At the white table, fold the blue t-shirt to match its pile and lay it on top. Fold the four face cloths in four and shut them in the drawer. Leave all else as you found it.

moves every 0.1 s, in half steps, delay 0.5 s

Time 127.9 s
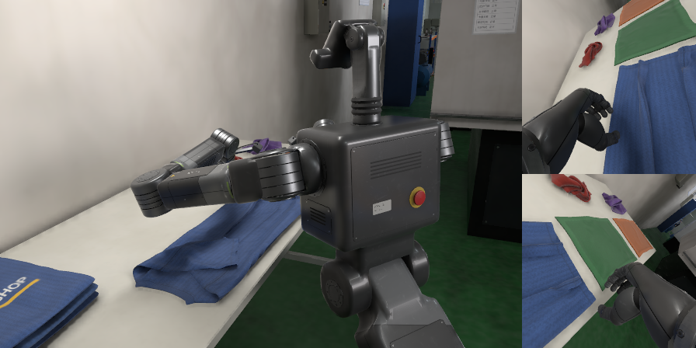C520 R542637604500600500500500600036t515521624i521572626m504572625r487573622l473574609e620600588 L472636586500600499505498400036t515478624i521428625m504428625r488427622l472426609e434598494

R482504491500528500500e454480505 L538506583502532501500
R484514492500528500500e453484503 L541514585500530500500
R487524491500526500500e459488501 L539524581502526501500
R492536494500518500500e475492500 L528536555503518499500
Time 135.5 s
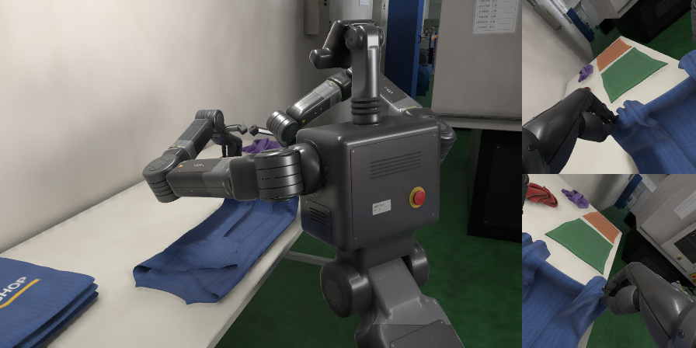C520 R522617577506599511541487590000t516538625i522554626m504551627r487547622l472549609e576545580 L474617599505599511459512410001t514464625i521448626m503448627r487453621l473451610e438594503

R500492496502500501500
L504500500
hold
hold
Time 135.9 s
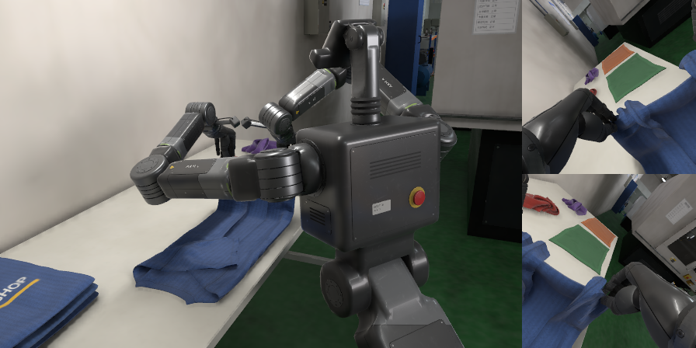C520 R518609570508599515541483590000t516538625i522554626m504551627r487547622l472549609e569534570 L471609592507599515460517410001t514464625i521448626m503448627r487453621l473451610e433592495

hold
hold
R504498500
hold
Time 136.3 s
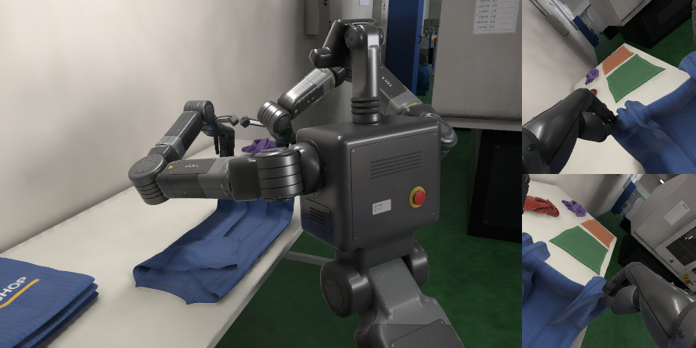C520 R518608569508598516541482589000t516538625i522554626m504551627r487547622l472549609e568532568 L470608591507599515460517410001t514464625i521448626m503448627r487453621l473451610e433591494

hold
hold
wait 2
B496505500
B489514500
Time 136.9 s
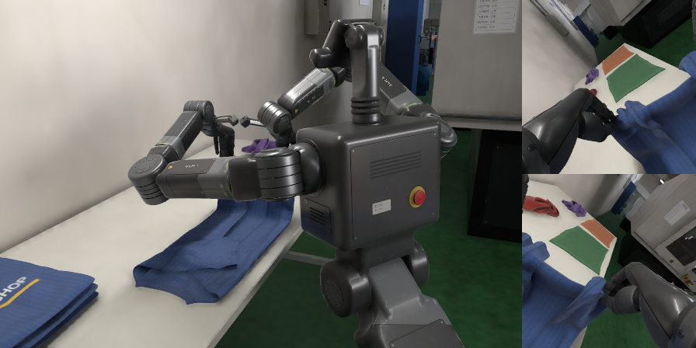C520 R518608569508598516541482590000t516538625i522554626m504551627r487547622l472549609e568532568 L470608591507599515460517410001t514464625i521448626m503448627r487453621l473451610e433591494

L500496496 B481525500
B474534500
R497496489 B468543500
B463549500
B460552499
B460553499
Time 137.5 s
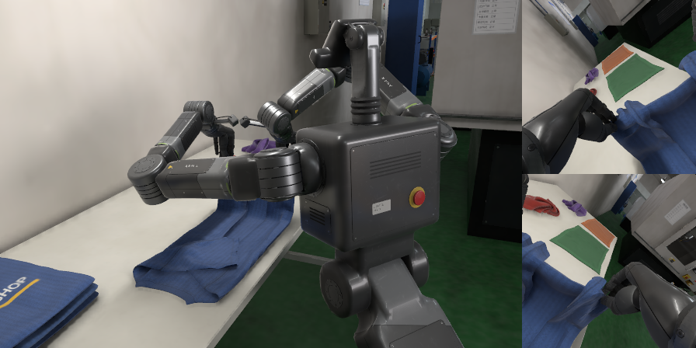C520 R518608567507599515541483590000t516538625i522554626m504551627r487547622l472549609e567532565 L470608590507599514459516410001t514464625i521448626m503448627r487453621l473451610e431591491

B460553500
B462550500
B465546500
B470540499
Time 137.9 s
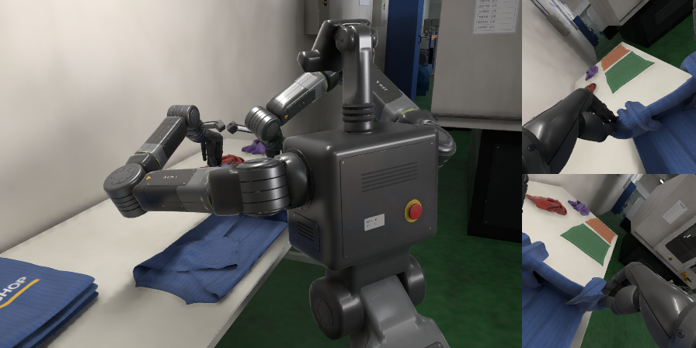C520 R508608547508598516541482590000t516538625i522554626m504551627r487547622l472549609e558532546 L460608570507599515459516410001t514464625i521448626m503448627r487453621l473451610e422591472

B476531500
B483521500
B491511500
hold
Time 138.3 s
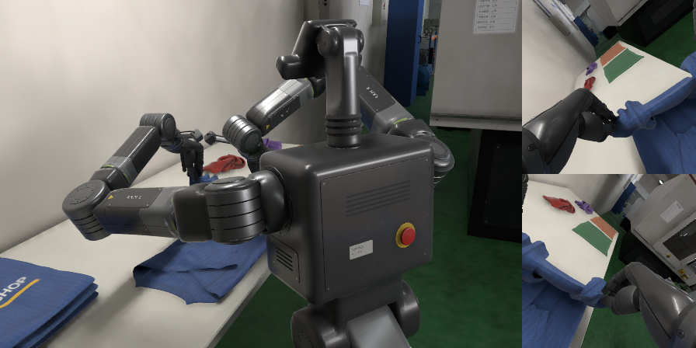C520 R496608522508598516541482589000t516538625i522554626m504551627r487547622l472549609e547532522 L448608545507599515459517410001t514464625i521448626m503448627r487453621l473451610e411591448

hold
hold
hold
hold
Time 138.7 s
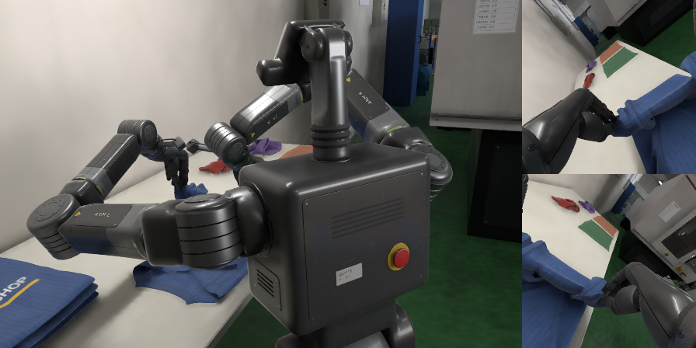C520 R489608506508598516541482589000t516538625i522554626m504551627r487547622l472549609e540532506 L441608529507599515459517410001t514464625i521448626m503448627r487453621l473451610e404591433

hold
hold
hold
hold
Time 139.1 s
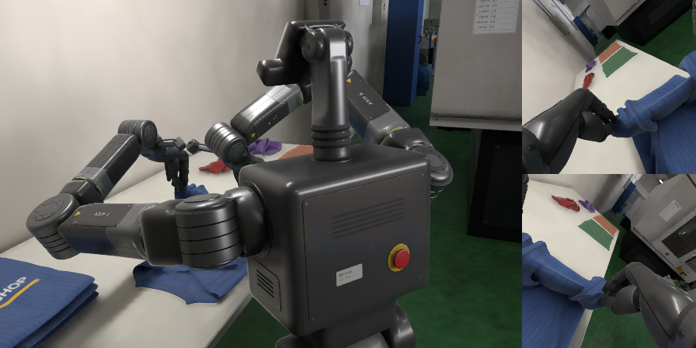C520 R489608507508598516541483589000t516538625i522554626m504551627r487547622l472549609e539532506 L442608529507599515459516410001t514464625i521448626m503448627r487453621l473451610e403591432

hold
hold
R497504489e488510501 L498504490
R494514481502500501500e479524505 L493512483503500499500
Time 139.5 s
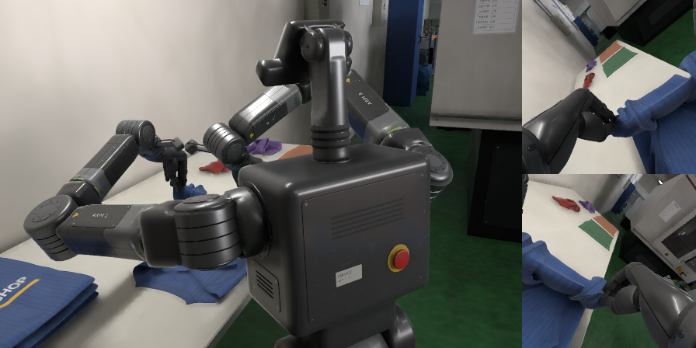C520 R489608506508598516541482589000t516538625i522554626m504551627r487547622l472549609e539532505 L441608528507599515459517410001t514464625i521448626m503448627r487453621l473451610e403591431

R488526471503500499500e468536506 L487524473
R482532466503500499500e459550506 L483532467503500499500
R480536460503500499500e453556503 L483534464503500499500
R482536461e458558503 L484536465503500499500
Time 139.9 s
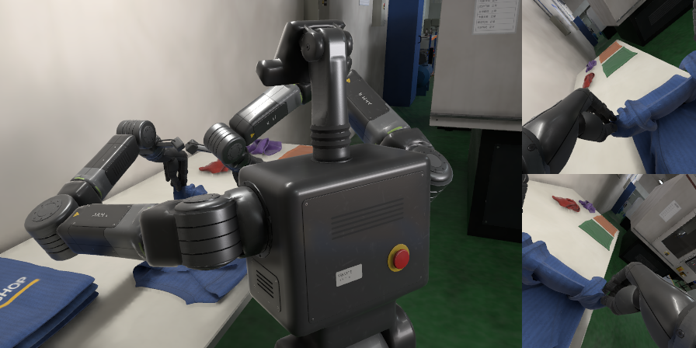C520 R489608506508598516541482589000t516538625i522554626m504551627r487547622l472549609e538532505 L441608528507599515459517410001t514464625i521448626m503448627r487453621l473451610e403591431

R482536461e457564500 L484536465
R483538464502500501500e459562497 L484536465501502498500
R483538464e458554490 L482534466
R482536461 L482534466
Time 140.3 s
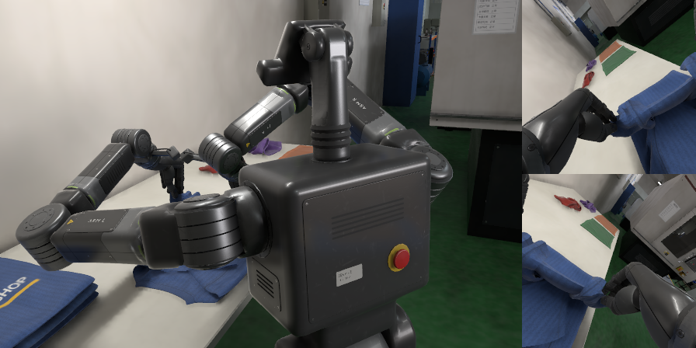C520 R486613501508598517541481589000t516539625i522554626m504551627r487547622l472549609e533539506 L438613524507598517459518410001t515464625i521448626m503448627r487453621l473451610e401594425

R482538461 L482538466500500500500
R481538463 L483538467
R483536464 L483538467
R483538464e469540477 L482538466
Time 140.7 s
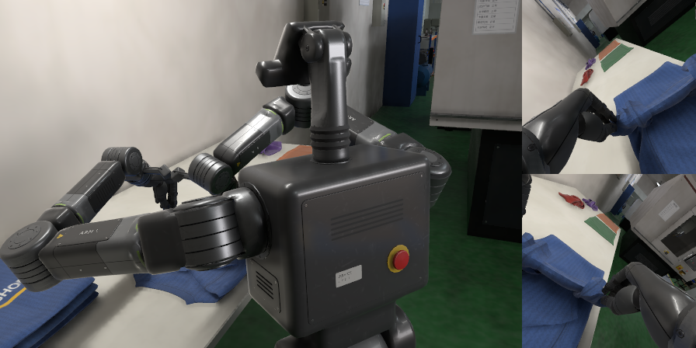C520 R481622493509598519541480589000t516539625i522554626m504551627r487547622l472549609e522553505 L434622516509598518459520411001t515464625i521448626m503448627r487453621l473451610e398598413

R483538464 L483538467
R483536467 L484538469
R490526477e481528481 L484538469499500502500
R497512487499498502500e492520494 L486536470496500503500
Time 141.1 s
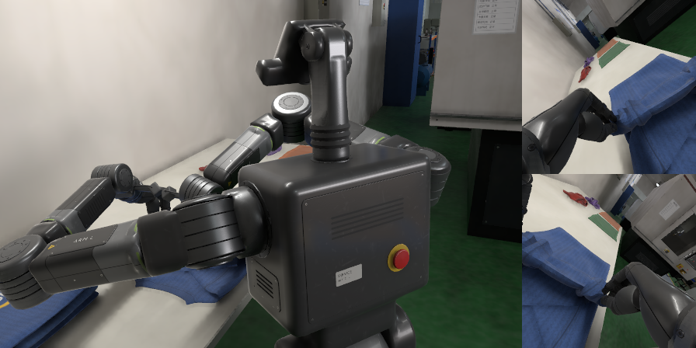C520 R477629486509598519541479589000t516539625i522554626m504551627r487547622l472549609e516558502 L430629510509598519459521411001t515464625i521448626m503448627r487453621l473451610e398599406

R502502496 L492522480
L499506493
hold
L503498499
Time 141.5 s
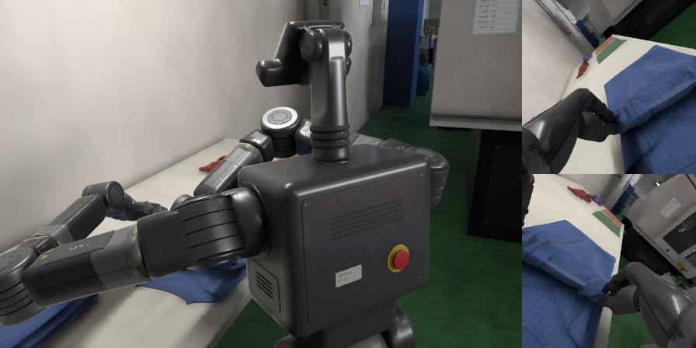C520 R473637479509598519541479589000t516539625i522554626m504551627r487547622l472549609e510566496 L426637503509598519459521411001t515464625i521448626m503448627r487453621l473451610e397601398

R503498499
hold
hold
hold
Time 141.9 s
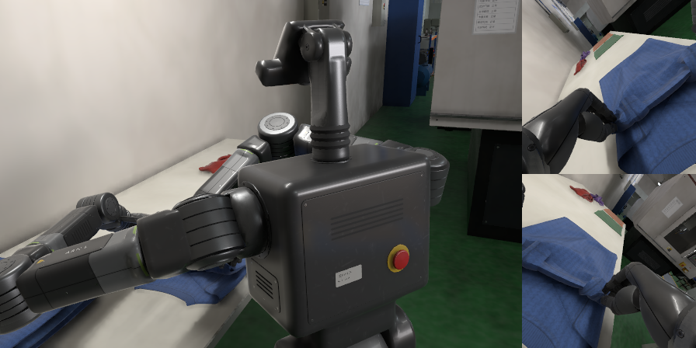C520 R472639477508598518540480589000t516539625i522554626m504551627r487547622l472549609e509568496 L424642499508598517459519411001t515464625i521448626m503448627r487453621l473451610e398601394

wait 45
R504498505 L504498505 B499501500
R507498508 L507498508 B497504500
R509498514 L509498514 B495506500
R510498516 L510496516 B494508500
R513498523 L512496520 B492510500
R516498526 L516496526 B491512500
R516498526 L516498526 B491512500
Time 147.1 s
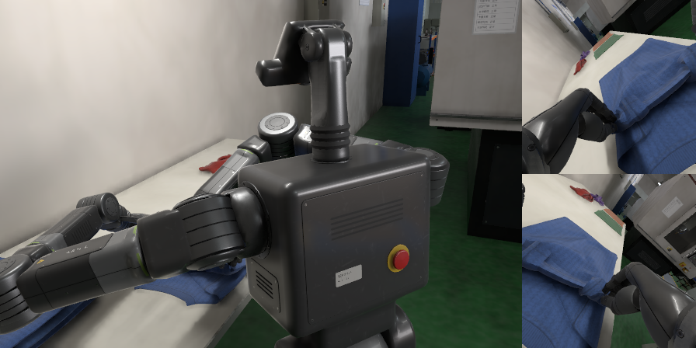C520 R473639477508598518540480589000t516539625i522554626m504551627r487547622l472549609e510568496 L424642499508598517459519411001t515464625i521448626m503448627r487453621l473451610e398601394

R514496525 L516498526502498501500 B491512500
R515498528 L515498528 B491512500
R516498526 L514496525 B491512499
R513498523 L511496522500500500500 B492510500
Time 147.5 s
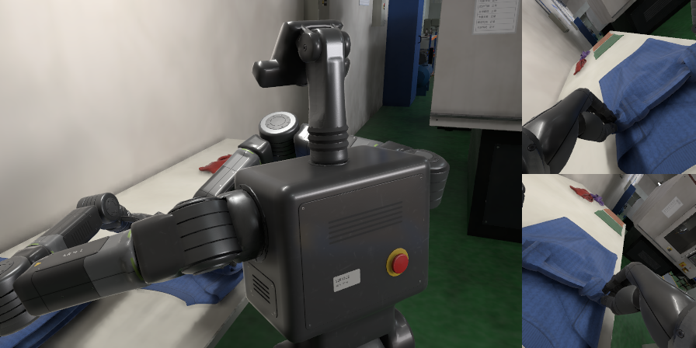C520 R473639477508598518540480589000t516539625i522554626m504551627r487547622l472549609e510567495 L424642499508598517459519411001t515464625i521448626m503448627r487453621l473451610e396602394

R510498519 L510498519 B493509500
R511498514 L511498514 B495507500
R508498511 L508498511 B497505499
hold
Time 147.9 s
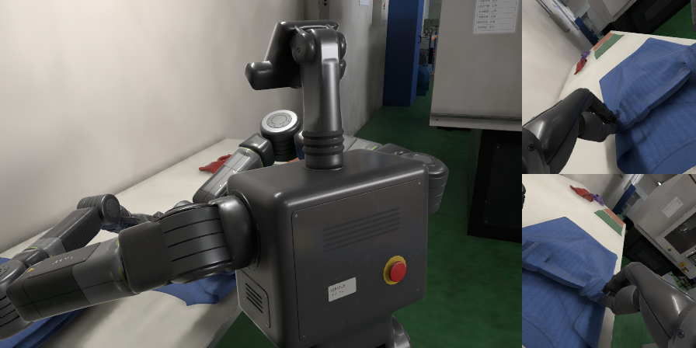C520 R472639477508598518540480589000t516539625i522554626m504551627r487547622l472549609e511566493 L424642499508598518459519411001t514464625i521448626m503448627r487453621l473451610e394604394

hold
hold
hold
hold
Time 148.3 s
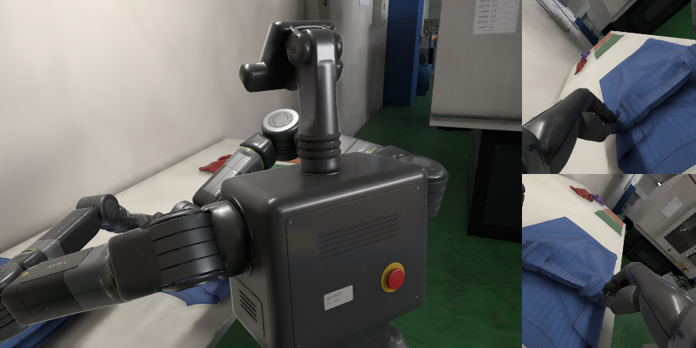C520 R472639477508598518540480589000t516539625i522554626m504551627r487547622l472549609e512565492 L424642499508598517459519411001t514464625i521448626m503448627r487453621l473451610e393605395

hold
hold
hold
hold
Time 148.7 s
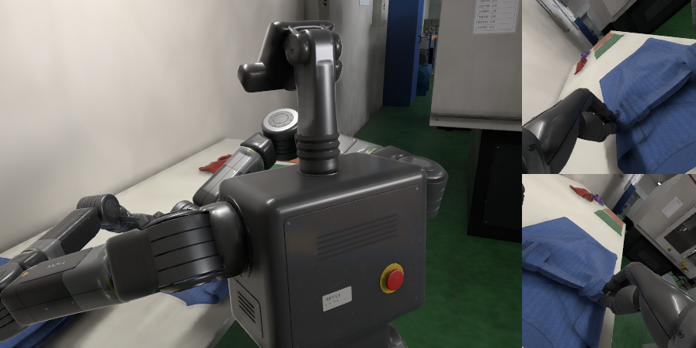C520 R472639478508598518541480589000t516539625i522554626m504551627r487547622l472549609e512565492 L424642500508598517459519411001t515464625i521448626m503448627r487453621l473451610e393605395

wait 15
R502502496497500501500e501510503 L503500499497500501500
R499508493496500503500e500524504 L502502496496500503500
R497514489494500504500e503530508 L500504496494500504500
R496518487491500504500e503536508 L499506493491500504500
R495518484491500504500e502534505 L498506495491500504500
R495520484491500504500e499536502 L501508494491500504500
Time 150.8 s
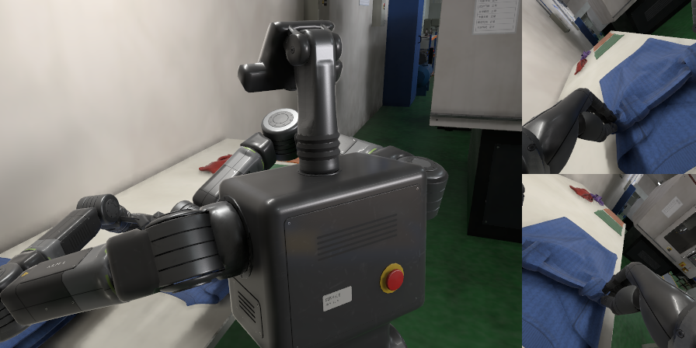C520 R472639477508598518541480589000t516539625i522554626m504551627r487547622l472549609e512565491 L424642499508598518459519411001t515464625i521448626m503448627r487453621l473451610e393605395

R496516487492500503500e501532503 L501506494494500504500
R498512490494500504500e503528504 L500504496495500502500
Re503516504
R502500496 L503500499499500502500
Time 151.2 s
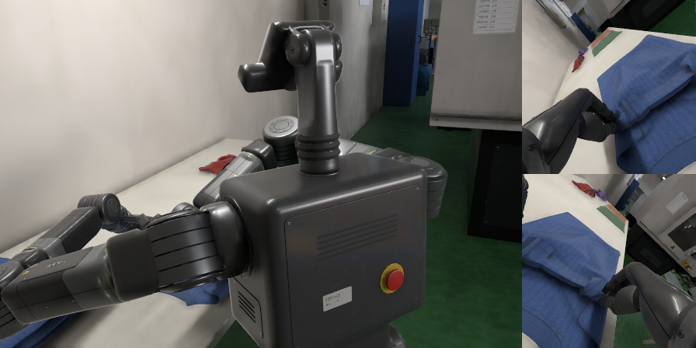C520 R471642475506599514541485590000t516538625i522554626m504551627r487547622l472549609e513571493 L423644499506599513459515410001t514464625i521448626m503448627r487453621l473451610e393605396

hold
hold
L501498498
hold
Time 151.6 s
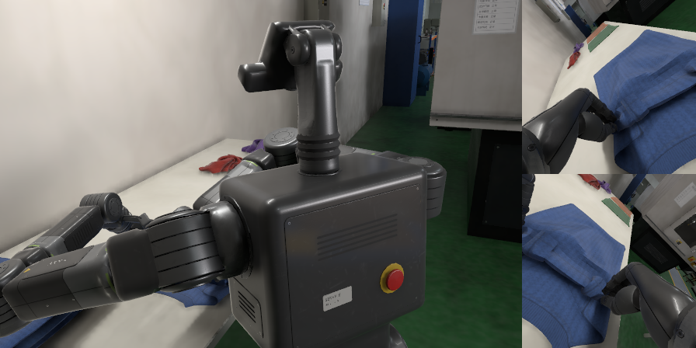C520 R470645473504600508541491591000t516538625i522554626m504551627r487547622l472549609e513577494 L423645497504600508459509409001t514464625i521448626m503448627r487453621l473451610e393605397

Lt506457476
R501500498498500499500t504538480i498479490m501487493r500502500l500502500 Lt505462480i497523489m502512492r500498500l499498500
R502500496496500500500t502519491i499492495m501498496r500508500l499508501e504514502 L502500496496500503500t503480491i499508496m501501496r500491501l498492500
R500500496495500502500t500498499i500506499m499512500r500514500l499514500e508522506 L501500494494500504500t501500498i499493499m499491498r500488500l499485500
R500500496494500504500t499491500i500510500m498511499l500516500e508522506 L501500494494500504500t500508500i499489500m498489499r500485501l499486500
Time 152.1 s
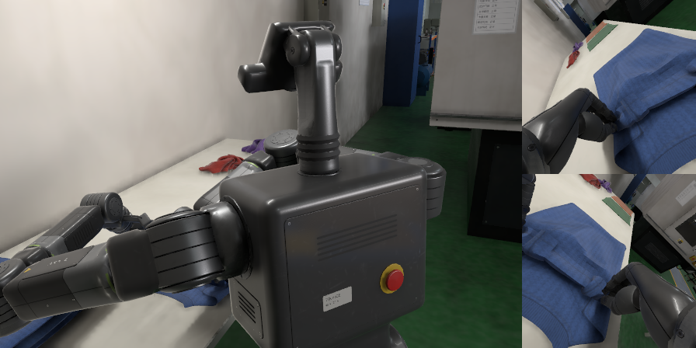C520 R470646472503600508541491591000t516538625i522554626m504551627r487547622l472549609e513578494 L423645497503600508459509409001t514464625i521448626m503448627r487453621l473451610e393605397

R500502496494500504500t499488501i500510500m498512499r500508499l501510499 L500500496495500502500t500510500i499488499m499490499r500491499l501490500
R500500496494500503500i500508500m499505499r500506500 L500498496495500502500t500510501i500491499m500494500r500494500
R501500494495500502500t499497500i500505499r500504500 L501500494495500502500t500503500i500494498m500498500
R501500494495500502500 L501500494494500503500m500501500
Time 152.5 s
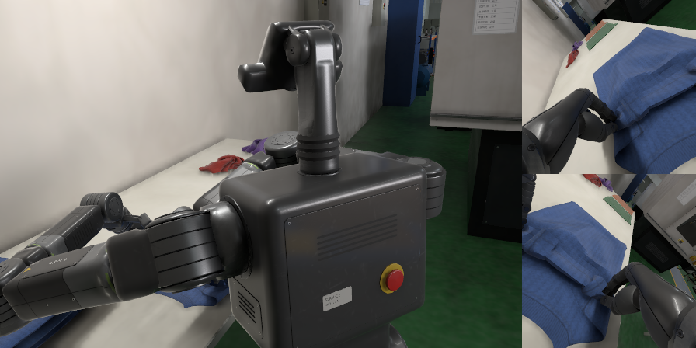C520 R470646472503600506541493591000t516539624i521555626m507553626r487552622l471554610e513579494 L423646497503600507459507409002t515463624i522446627m506445626r487448622l472446610e393604397

R499500493496500503500t500501500m500499500 L499498493t500498500i500498500
R498500490495500504500i500500501 L497498489495500502500m500501500
R496500482494500503500 L494500481495500502500i500501501
R492500476494500504500i500498501 L492500476494500504500i500502501
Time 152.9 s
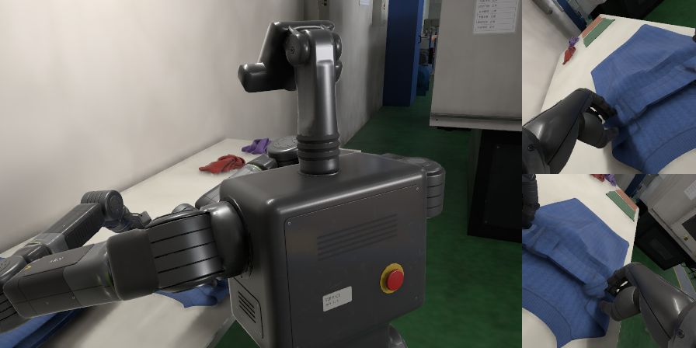C520 R469646471501600502541498591022t515529625i521566625m504565625r487563621l472566609e515582496 L422646496501600502459503409023t515472624i521434625m504435625r487436621l472434610e393604398

R488500471494500504500 L491500470494500504500i500503501m500501500
R487500469494500504500i500497500 L489498469494500504500
R489500469494500504500 L489498469494500504500i500503500
R491500470494500504500i500497499 L488498471494500504500
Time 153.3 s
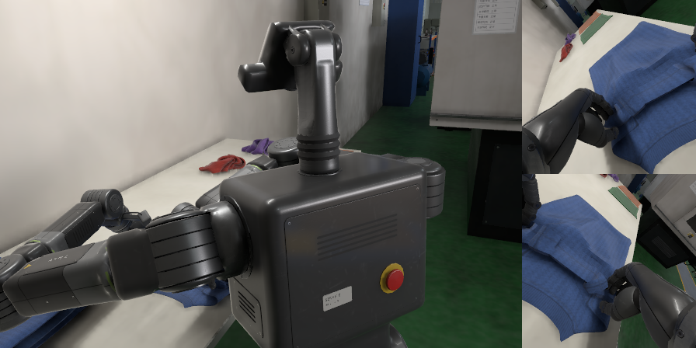C520 R468647469499600499541502591022t515529625i521568625m504564625r487565622l472566609e515582496 L421646494500600499458499409022t515471624i521432624m504435625r487435622l472434610e393603398

R491496470495500502500 L490496472494500504500
R489492469495500502500 L488492471495500502500
R492484480i500499500 L491484478
R498474490 L497474487
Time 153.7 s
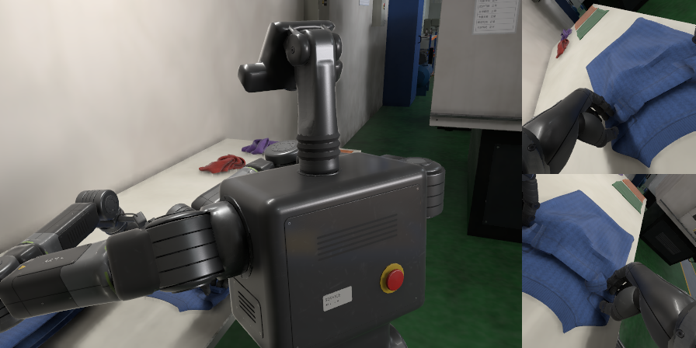C520 R466647463497600494541506591021t515529625i521566626m504564625r487565622l472566609e513584494 L419646488498600495459494409021t515471624i521434626m504436625r487435622l472434610e392602395

R501466498e496472498 L503466495i501501500
R503464499i500501500 L504464497i501500500
R502464501 L504466497
R503466499503500499500 L503466499502500501500i499499500
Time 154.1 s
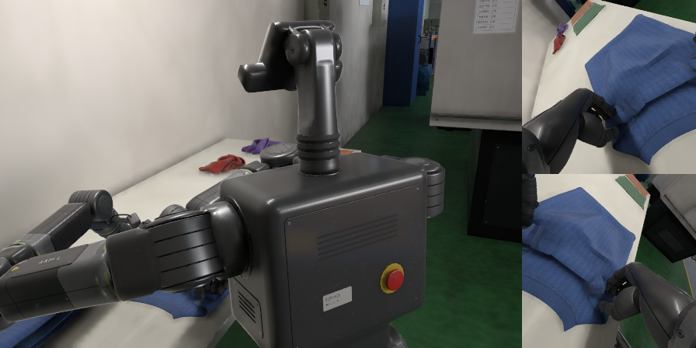C520 R463646457496599490541510590020t515529625i521564625m504564625r487565622l472566609e510585491 L416646482496600491459490409020t515471624i521436625m504436625r487435622l472434610e391600391

R502470501 L503470499
R503476499 L504476497503500499500
R504484500 L503484499
R503492499 L503492499
